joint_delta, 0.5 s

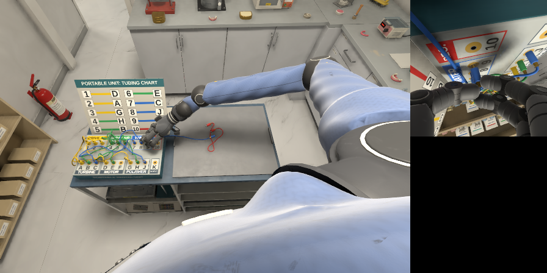R joints 54 44 -90 103 -24 2 -17, 675 22 99, 13 80 -59, -87 38 32, 0, tips 0 -10 159, 15 11 161, -15 5 161. Torso joints 924. Base. Head -25 58. Camera 118 -36 904, 47 -22 -85, -43 -90 0

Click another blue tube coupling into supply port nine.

R497499498494500501497501t500508495i500492495m500493496 B500500500 E501500
